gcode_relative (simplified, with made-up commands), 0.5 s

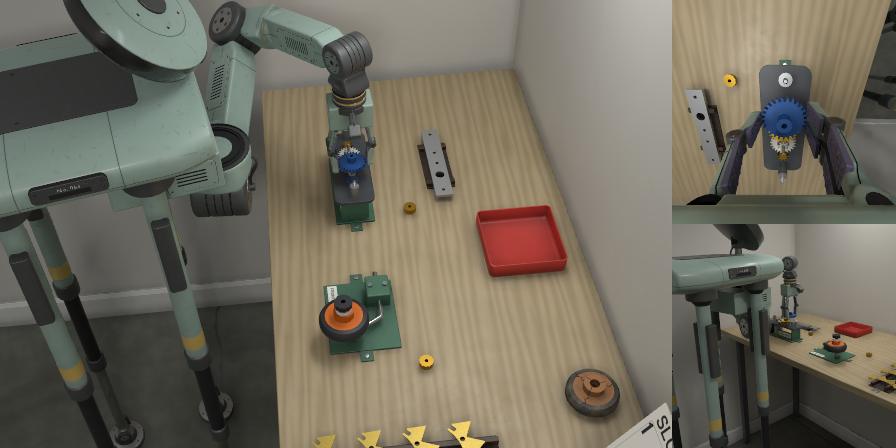R 490 4 137, 0 0 -100, -98 18 0, 56. Base. Camera 122 -1267 1337, 17 67 -72, 96 -29 -4

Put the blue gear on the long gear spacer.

G91 G1 X-0.2 Y0.5 Z-11.1 A0.0 B0.0 C0.0 S44.9
